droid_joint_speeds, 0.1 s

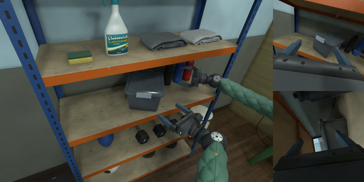R joints -24 24 34 112 82 -22 41, 572 -678 176, 100 -5 -7, -7 0 -100, 110. L joints 39 12 -90 108 -49 -64 -95, 578 -295 188, 86 -51 0, -51 -86 0, 110. Torso joints 890. Camera 561 212 638, 27 -77 -58, -93 -35 3

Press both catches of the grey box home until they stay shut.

done
